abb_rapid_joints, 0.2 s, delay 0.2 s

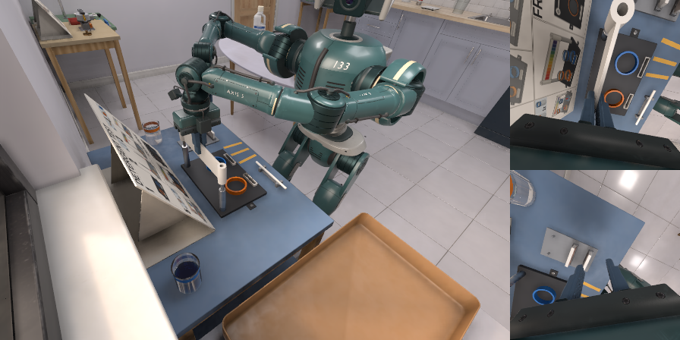R joints 121 79 -120 128 -86 87 105, 337 -325 110, 0 0 -100, -84 -54 0, 40. L joints 94 -8 -83 50 89 -97 143, 529 -73 161, 1 0 -100, -100 9 -1, 5. Torso joints 381. Base. Camera 818 429 599, -53 -52 -67, -74 67 7
T_ROB_R: MoveAbsJ [120.6,79.4,-120.3,128.1,-86.0,86.7,104.6], vmax, fine, tool0;
T_ROB_R: g_MoveTo 40.2;
T_ROB_L: MoveAbsJ [94.2,-7.7,-83.2,50.2,88.7,-97.5,142.8], vmax, fine, tool0;
T_ROB_L: g_MoveTo 4.6;
Set_torso [380.6];
Set_base [0.0,0.0,0.0];

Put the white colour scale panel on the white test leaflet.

T_ROB_L: MoveAbsJ [91.6,-7.2,-84.0,51.3,87.2,-95.5,143.3], vmax, fine, tool0;
T_ROB_L: g_MoveTo 0.1;
Set_base [-0.2,0.1,0.0];
